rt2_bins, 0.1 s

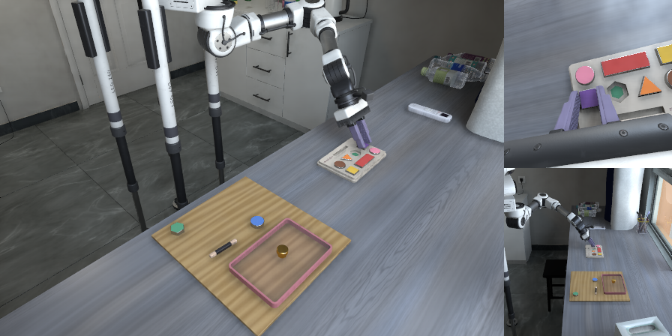R 778 -81 812, 55 -19 -82, -34 -94 -1, 27. Base. Camera 838 -1024 1362, -34 73 -59, 91 42 0

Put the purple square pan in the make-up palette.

0 128 128 128 128 128 128 153 128 128 128
